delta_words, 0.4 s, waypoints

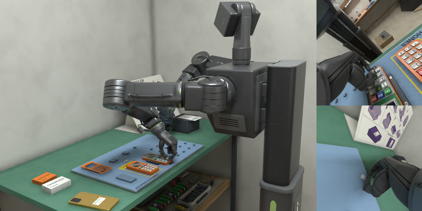R 9 527 1540, 0 100 0, -6 0 100, 2, tips 15 28 91, 15 50 92, 5 36 62, -8 34 55, -18 33 50. L 25 516 1232, 0 100 0, -86 0 50, 0, tips 15 -30 91, 16 -47 92, 5 -37 58, -8 -35 52, -17 -34 47. Base. Camera 545, -1 23 97, 100 3 0

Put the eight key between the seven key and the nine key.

R left 7 down 6 close 1t500500500i500500500m500500500r500500500l500500500 L down 7 cw 1 open 1t501497499i500502499m500500500r500500500l500500500 B500500500
